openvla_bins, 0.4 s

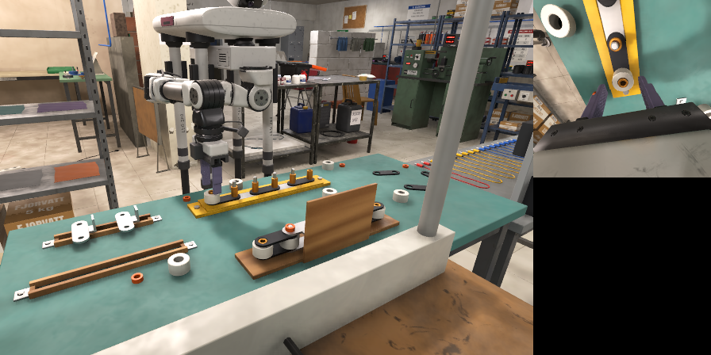R -140 18 824, -2 93 38, 55 33 -77, 55. Base. Camera 399, 2 -92 -38

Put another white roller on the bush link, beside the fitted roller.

146 93 162 128 132 130 128 128 128 128
